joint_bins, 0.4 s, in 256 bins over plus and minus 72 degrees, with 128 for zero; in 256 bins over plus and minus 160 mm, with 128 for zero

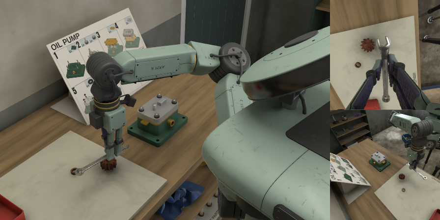R joints 45 120 -64 115 -52 97 168, 557 149 137, 1 0 -100, -100 -2 -1, 14. Torso joints 582. Base. Camera -154 598 848, 61 -55 -57, -67 -75 1

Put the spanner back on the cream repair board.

119 124 119 143 121 115 134 0 129 128 128 128
